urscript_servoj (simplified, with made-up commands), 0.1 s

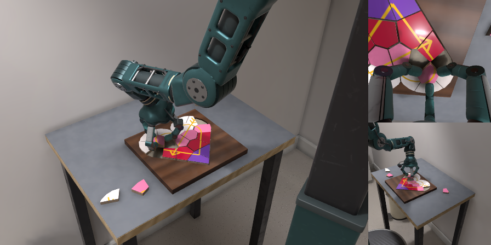R joints 5 12 69 -31 -106 -53, 383 -79 28, -1 1 -100, 69 72 0, 34, tips 0 -26 136, 22 12 136, -22 12 136. Torso joints 830. Base. Camera -137 568 731, 44 -66 -61, -83 -55 0
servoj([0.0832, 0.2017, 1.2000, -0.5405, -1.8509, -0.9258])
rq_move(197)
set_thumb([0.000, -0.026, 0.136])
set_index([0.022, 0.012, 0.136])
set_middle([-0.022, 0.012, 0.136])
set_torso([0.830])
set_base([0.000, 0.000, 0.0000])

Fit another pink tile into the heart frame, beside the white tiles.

servoj([0.0827, 0.2053, 1.1792, -0.5378, -1.8355, -0.9152])
rq_move(222)
set_thumb([0.000, -0.021, 0.133])
set_index([0.017, 0.005, 0.132])
set_middle([-0.017, 0.006, 0.133])
set_base([0.000, 0.000, 0.0004])
